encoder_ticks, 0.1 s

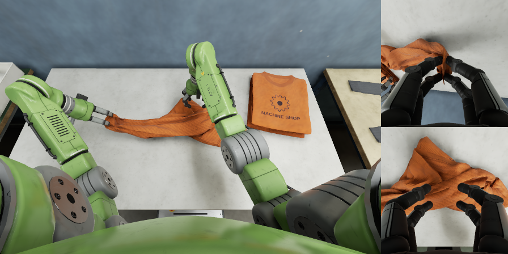R joints -20 1 69 36 132 131 -117, 537 -27 141, 3 2 -100, -1 -100 -2, 46, tips 19 -31 146, 18 31 146, -18 30 146, -18 -31 147. L joints 37 -22 73 65 142 155 -21, 441 334 170, 21 -37 -91, 37 89 -27, 0, tips 19 8 148, 18 -8 149, -18 -10 148, -18 6 148. Torso joints 749. Base. Head 0 63. Camera 96 1 775, 45 0 -89, 0 -100 0
1817,2063,2829,2461,3555,3542,715,46,19,-31,146,18,31,146,-18,30,146,-18,-31,147,2465,1797,2874,2786,3661,3812,1813,0,19,8,148,18,-8,149,-18,-10,148,-18,6,148,749,0,0,2048,2048,2766

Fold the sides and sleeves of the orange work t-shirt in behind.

1811,2107,2800,2424,3573,3510,633,46,19,-31,146,18,31,146,-18,31,146,-18,-31,146,2466,1797,2875,2785,3660,3813,1812,0,19,-13,138,18,22,132,-18,17,133,-18,-23,132,749,0,0,2048,2048,2765
